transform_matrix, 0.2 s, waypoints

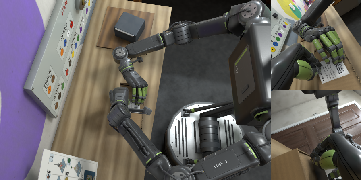R 449 1 879, -5 79 -61, -69 42 59, 0, tips 11 42 124, 21 50 125, 4 53 125, -12 55 121, -28 50 109. L 516 12 905, 0 -10 -99, -9 99 -10, 0, tips 14 -41 124, 21 -51 126, 4 -49 125, -13 -51 122, -27 -53 109. Base. Camera 461 416 1973, 1 -39 -92, -100 -3 1
right matrix: -0.724 -0.688 -0.051 0.449 -0.453 0.418 0.788 0.001 -0.520 0.594 -0.614 0.879; gripper: 0.000; thumb: 0.011 0.042 0.124; index: 0.021 0.050 0.125; middle: 0.004 0.053 0.125; ring: -0.012 0.055 0.121; little: -0.028 0.050 0.109
left matrix: -0.996 -0.088 0.002 0.516 -0.088 0.991 -0.102 0.012 0.007 -0.102 -0.995 0.905; gripper: 0.000; thumb: 0.014 -0.041 0.124; index: 0.021 -0.051 0.126; middle: 0.004 -0.049 0.125; ring: -0.013 -0.051 0.122; little: -0.027 -0.053 0.109
base: 0.000 0.000 0.000

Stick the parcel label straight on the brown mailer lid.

right matrix: -0.724 -0.688 -0.048 0.449 -0.450 0.418 0.789 0.001 -0.523 0.593 -0.613 0.879; gripper: 0.010; thumb: 0.013 0.032 0.124; index: 0.021 0.059 0.125; middle: 0.004 0.061 0.125; ring: -0.012 0.062 0.121; little: -0.028 0.062 0.109
left matrix: -0.994 -0.109 0.008 0.516 -0.109 0.988 -0.109 0.009 0.004 -0.109 -0.994 0.887; thumb: 0.016 -0.043 0.123; index: 0.021 -0.049 0.125; middle: 0.004 -0.049 0.124; little: -0.027 -0.052 0.109
